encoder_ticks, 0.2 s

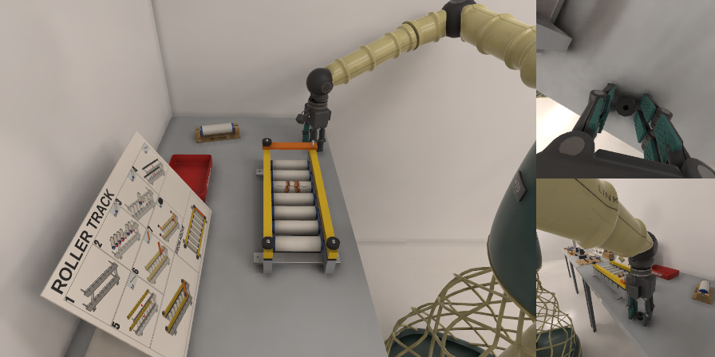R joints 95 67 65 109 -95 -71 1, 660 -411 18, 0 -1 -100, 67 -74 1, 42. Torso joints 680. Base. Camera 466 578 665, 26 -73 -63, -93 -36 2
3132,2812,2789,3293,964,1244,2055,42,680,0,0,2048

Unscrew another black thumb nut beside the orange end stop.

3143,2816,2789,3299,971,1234,2061,42,680,0,0,2048
